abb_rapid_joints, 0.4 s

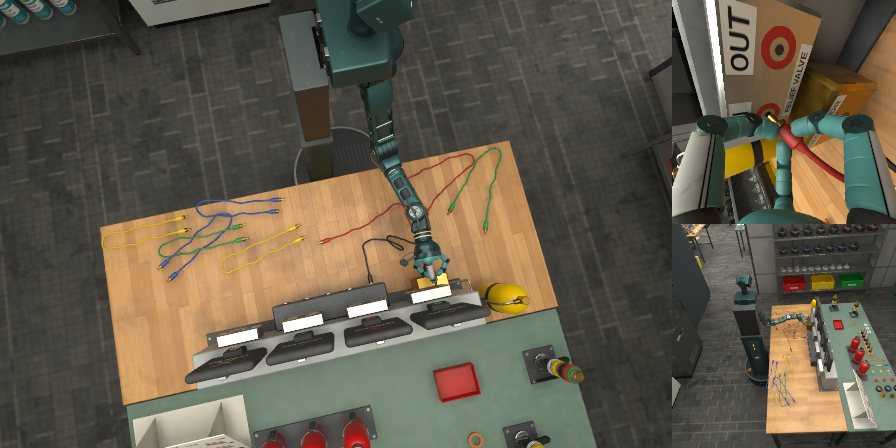R joints 78 21 82 -65 -16 -98, 190 -638 145, 18 -83 -53, 28 56 -78, 17, tips 0 -14 133, 16 9 135, -15 9 135. Torso joints 639. Base. Camera -153 -564 1482, 3 14 -99, 98 -21 0
MoveAbsJ [77.8,20.7,82.3,-64.9,-16.3,-97.7], vmax, fine, tool0;
g_MoveTo 16.7;
Set_thumb [0.0,-14.4,133.3];
Set_index [15.6,9.0,135.4];
Set_middle [-15.3,8.8,135.4];
Set_torso [639.4];
Set_base [0.0,0.0,0.0];

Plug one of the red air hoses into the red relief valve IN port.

MoveAbsJ [78.1,21.7,80.9,-68.8,-15.7,-93.7], vmax, fine, tool0;
g_MoveTo 1.9;
Set_thumb [0.0,-14.8,133.3];
Set_index [7.7,5.0,130.3];
Set_middle [-7.8,4.9,130.4];
Set_base [0.1,0.0,0.0];
